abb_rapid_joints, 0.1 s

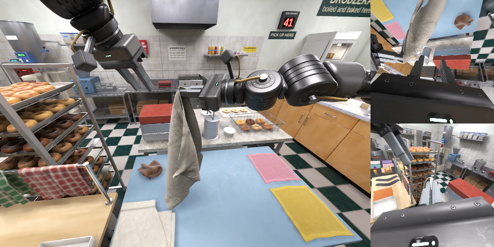R joints 131 51 -105 131 -20 -18 -74, 517 -94 1543, 64 75 -15, 75 -57 34, 3. L joints 147 16 -104 91 -61 36 146, 515 31 1569, 37 -36 -86, 58 81 -8, 39. Torso joints 944. Base. Head -12 32. Camera 137 -19 1662, 84 -17 -52, -20 -98 0
T_ROB_R: MoveAbsJ [131.5,51.1,-105.1,131.1,-19.6,-18.5,-73.7], vmax, fine, tool0;
T_ROB_R: g_MoveTo 3.2;
T_ROB_L: MoveAbsJ [147.5,15.8,-104.0,90.6,-61.0,36.4,146.4], vmax, fine, tool0;
T_ROB_L: g_MoveTo 39.1;
Set_torso [943.8];
Set_base [0.0,0.0,0.0];
Set_head [-11.5,31.6];

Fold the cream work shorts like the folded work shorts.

T_ROB_R: MoveAbsJ [133.0,52.2,-105.0,129.4,-21.3,-12.5,-72.4], vmax, fine, tool0;
T_ROB_R: g_MoveTo 0.0;
T_ROB_L: MoveAbsJ [145.0,21.3,-103.5,93.6,-57.4,36.4,139.2], vmax, fine, tool0;
T_ROB_L: g_MoveTo 42.1;
Set_head [-11.4,31.6];
